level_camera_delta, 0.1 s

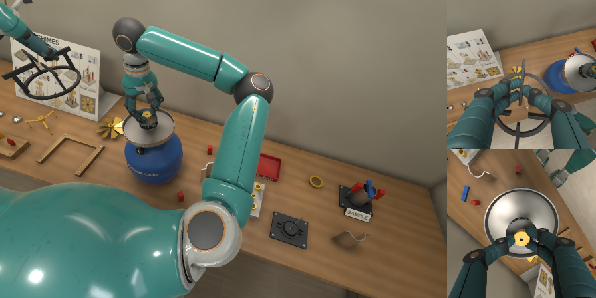R -177 491 498, -1 100 1, -80 0 -60, 15, tips 0 -18 145, 12 14 146, -12 13 146. L -427 374 573, 26 89 39, 82 1 -57, 0, tips 0 8 144, 12 -7 146, -12 -7 146. Camera 1502, 9 79 61, 99 -11 0

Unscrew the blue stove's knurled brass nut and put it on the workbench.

R500499498500444499485t500531484i500476488m500478489 L500499499500500500500t500468478i500528484m500533477
